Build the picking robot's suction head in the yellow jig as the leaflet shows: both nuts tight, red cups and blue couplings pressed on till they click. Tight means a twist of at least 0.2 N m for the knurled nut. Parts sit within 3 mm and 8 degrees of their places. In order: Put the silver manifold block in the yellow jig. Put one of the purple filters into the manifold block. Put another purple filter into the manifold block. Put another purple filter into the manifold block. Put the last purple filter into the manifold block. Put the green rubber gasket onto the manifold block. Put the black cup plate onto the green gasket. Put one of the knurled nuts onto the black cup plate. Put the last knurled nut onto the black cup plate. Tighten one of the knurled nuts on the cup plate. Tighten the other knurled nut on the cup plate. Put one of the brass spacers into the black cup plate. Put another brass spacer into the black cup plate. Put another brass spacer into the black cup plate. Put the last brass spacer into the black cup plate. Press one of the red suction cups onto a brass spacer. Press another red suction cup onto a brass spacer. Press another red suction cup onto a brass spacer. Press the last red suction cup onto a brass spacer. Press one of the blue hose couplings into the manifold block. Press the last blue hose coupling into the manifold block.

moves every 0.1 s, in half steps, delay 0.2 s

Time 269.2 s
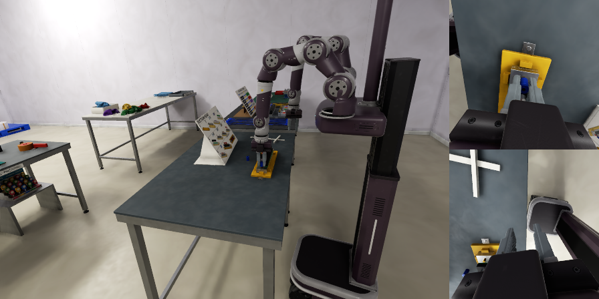C522 R600615607500600500599500489034e612490597 L538631517500600501404500529015e552506509

L499510498
L499516498
L499518498500500500500
L499520498
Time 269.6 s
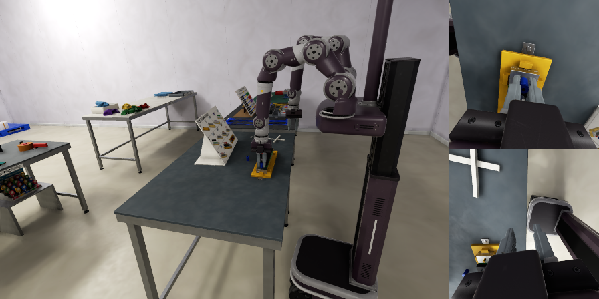C522 R600616607500600500599500489034e612490597 L538632517500600501404500529015e552507509

L499520498
L499516498
hold
hold
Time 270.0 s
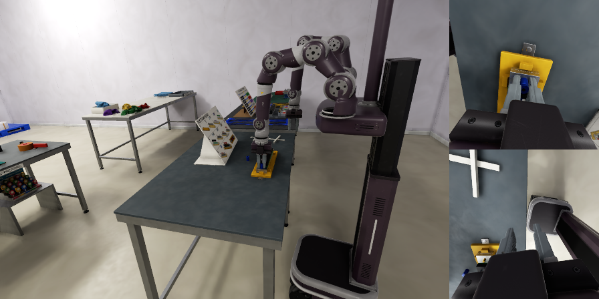C522 R601615607500600500599500489034e612490597 L538633518500600500404500529015e552508509

hold
L499504498
L501496498
L501494498
hold
